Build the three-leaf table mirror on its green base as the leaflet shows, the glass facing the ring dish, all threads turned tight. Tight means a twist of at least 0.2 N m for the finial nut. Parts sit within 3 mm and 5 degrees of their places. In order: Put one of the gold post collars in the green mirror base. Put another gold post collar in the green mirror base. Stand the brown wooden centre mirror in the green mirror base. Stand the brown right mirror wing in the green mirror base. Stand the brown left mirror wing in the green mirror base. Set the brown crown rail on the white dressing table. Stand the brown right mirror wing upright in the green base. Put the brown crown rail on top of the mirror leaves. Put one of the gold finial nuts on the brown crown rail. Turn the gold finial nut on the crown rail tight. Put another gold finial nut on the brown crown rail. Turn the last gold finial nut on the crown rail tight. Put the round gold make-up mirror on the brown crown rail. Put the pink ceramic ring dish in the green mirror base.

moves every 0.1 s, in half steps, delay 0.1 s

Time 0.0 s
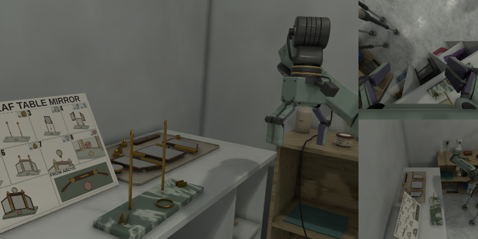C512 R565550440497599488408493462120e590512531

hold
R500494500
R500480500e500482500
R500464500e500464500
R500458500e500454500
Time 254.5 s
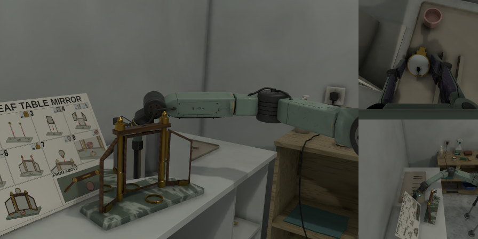C512 R449597528450585517532500595054e570542519

hold
hold
hold
hold
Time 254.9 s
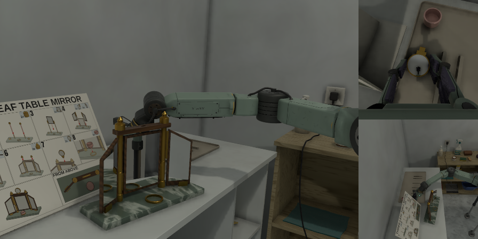C512 R449597528450585517532500595054e570542519

R500486500
R500470500
R504446499503496497500
R508430498509490494500
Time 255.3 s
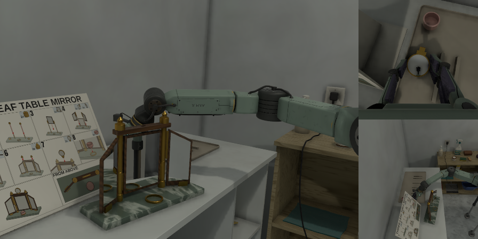C512 R449592528451585517531499595054e570539519

R514412497519478485500
R521400493529466475500
R528394487537452467500
R532392480542442461500
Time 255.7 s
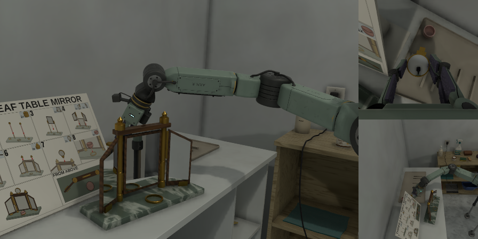C512 R454572526459588523506477597054e569525516

R535396473546434458500
R533400466546428458500
R533410457546426458500e496452476
R532422451544426461500e492478485
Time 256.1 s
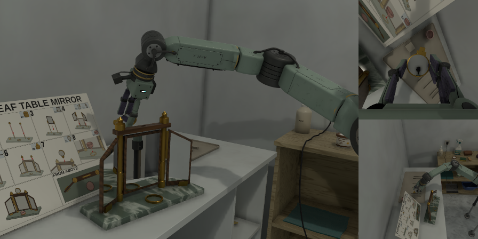C512 R461551519470589535452454575054e567511510

R529432448544426461500e497482488
R528440442546424460500e501472487
R526450436547426462500e502478489
R528460434549426462500e506476490
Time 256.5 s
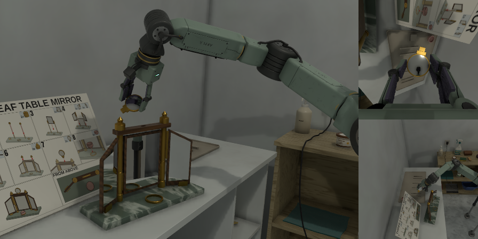C512 R466539508471583548412457521054e567506508

R527472432549428462500e504478491
R528480428551430463500e503486493
R526494426553436465500e500484490
R526504426556440466500e492496492
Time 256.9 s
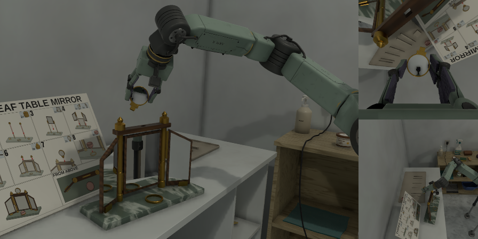C512 R472534493464571561408485463054e568502507

R525512431553446471500e489494490
R522516437549454474500e493488487
R517516451541464480500e489494488
R513514466528476487500e485512497
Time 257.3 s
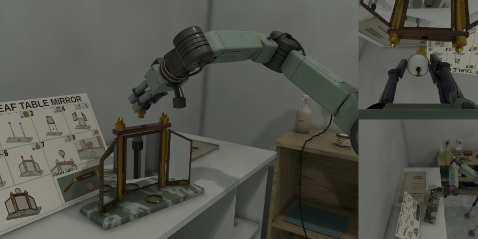C512 R477537480453555569426519435054e566501504

R507510484515488494500e488516503
R503504495
hold
hold
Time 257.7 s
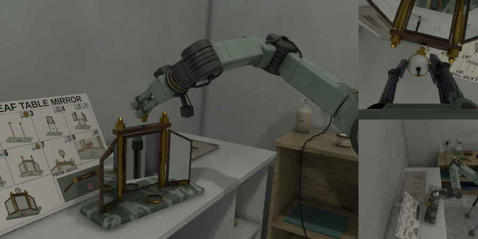C512 R478538478451551570430525433054e565503505

R498504500
R498510500
R498514499
R498512499
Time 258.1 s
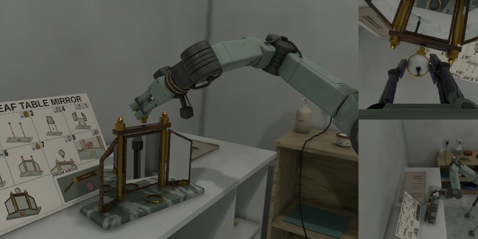C512 R477540478451551570430525433054e564503505

R498510500498502500500
R500506500
R500504500
R502506500
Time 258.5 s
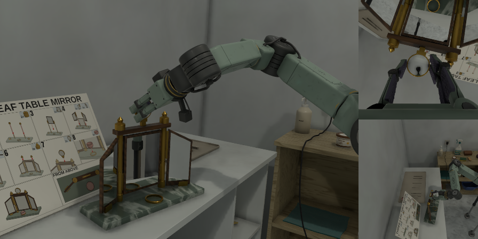C512 R477541478451551570429524433054e564504505

R502506501
hold
R500508502
R498508500
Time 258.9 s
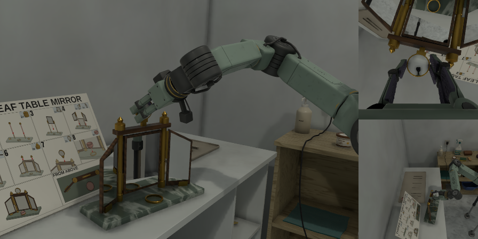C512 R478542478451552570430524433054e564504505

hold
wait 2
R500502498
R500506498
R500508498
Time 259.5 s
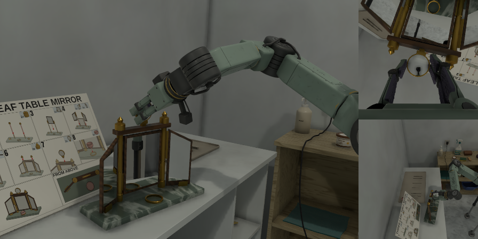C512 R477543478452552570429525433054e564504505

R500508500
hold
hold
R498502500500500500514
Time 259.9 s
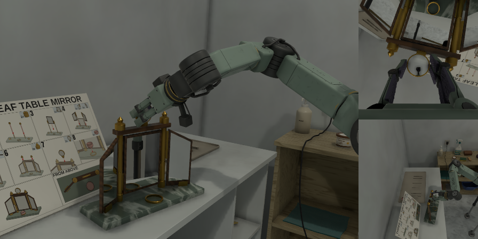C512 R478544478451552570430525433054e564505505

hold
hold
hold
hold
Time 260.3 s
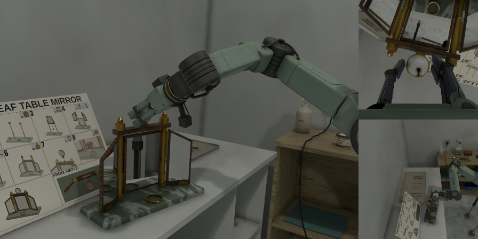C512 R477544478451552570430525433068e563505505

hold
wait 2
R507492488
R515482476498500500500
R515466468494500499500
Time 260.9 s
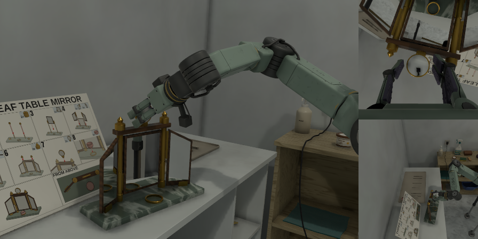C512 R478543476451552570430524433068e563504504

R505456470485504499500
R482446486471510499500e488502491
R458440504457516500500
R438446533443526503500
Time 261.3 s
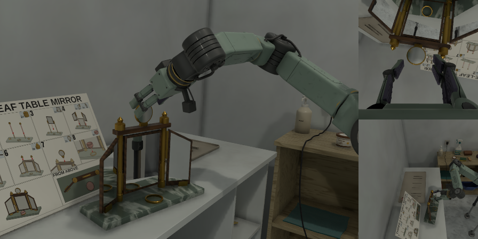C512 R477533472455562564427515434068e561503502

R428456554434534507500
R435480575433544514500
R445500591435554519500
R460526600440560526500
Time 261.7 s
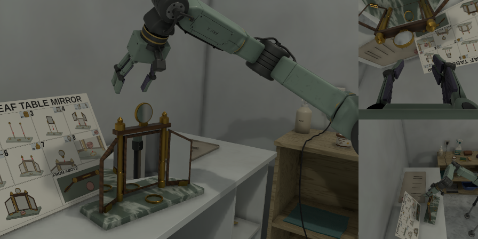C512 R464526484464584540411483457068e557509502

R470546608444564532500e514570544
R480564605450566534500
R486576606457566537500
R488582599462564538500
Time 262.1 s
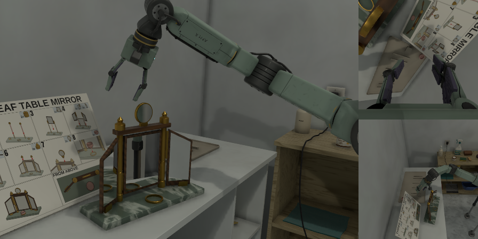C512 R458536505460589523411457512068e562524512

R487588595462562540500
R484594590461562542500
R478594583461560544500
R471594577457560545500e534612513
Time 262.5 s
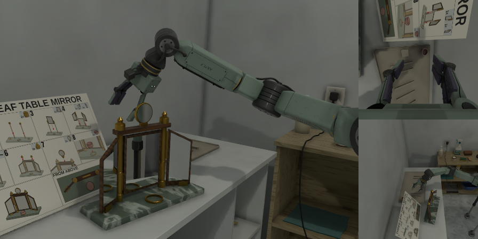C512 R455554524445581520442445560068e572544520

R461598571453562546500e514614497
R445598562449562545500
R432592551448560541500
R423580539448556539500
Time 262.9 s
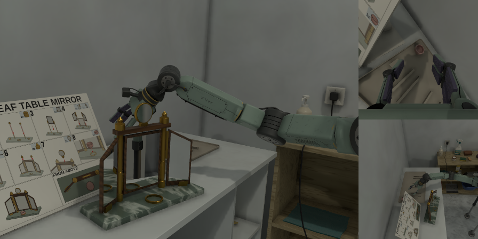C512 R446574539431569522491462592068e572564517

R422568526450550534500
R434550516461538526500
R452532505473526517500
R472514502486514509500
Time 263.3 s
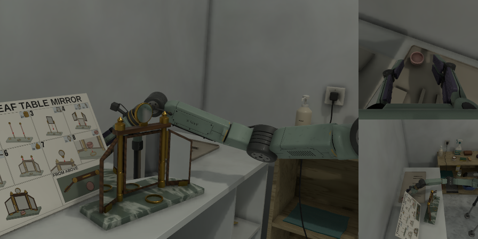C512 R431587544425562523527496596068e562571509

hold
R498498499
hold
hold
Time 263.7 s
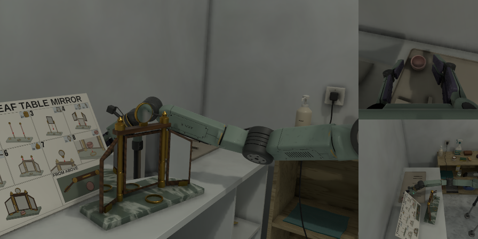C512 R429588544424560524530500595068e561571508

hold
hold
R498498500
hold
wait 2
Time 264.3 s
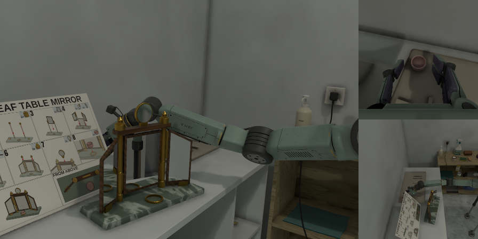C512 R429588544424560524530500595068e561570508

R495508503
R489516505
R481524507
R479526507500502500500
R479526507
